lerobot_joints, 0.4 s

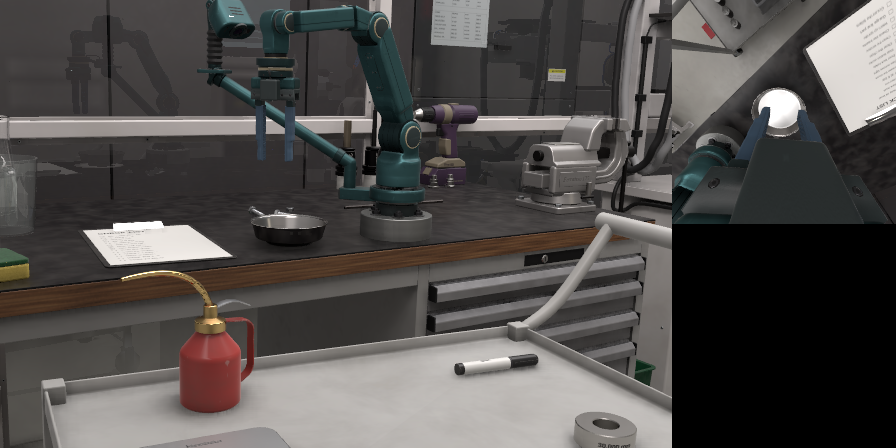R joints 34 19 78 0 83 -34, 216 -195 1092, 0 1 -100, -1 -100 -1, 40. Camera 1600 242 1244, -96 -22 -19, -23 97 3
{"j1.pos": 34.4, "j2.pos": 19.1, "j3.pos": 78.4, "j4.pos": 0.4, "j5.pos": 83.1, "j6.pos": -33.9, "grip.pos": 50}

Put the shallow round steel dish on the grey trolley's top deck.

{"j1.pos": 48.7, "j2.pos": 35.7, "j3.pos": 60.3, "j4.pos": 3.6, "j5.pos": 95.7, "j6.pos": -41.1, "grip.pos": 45}
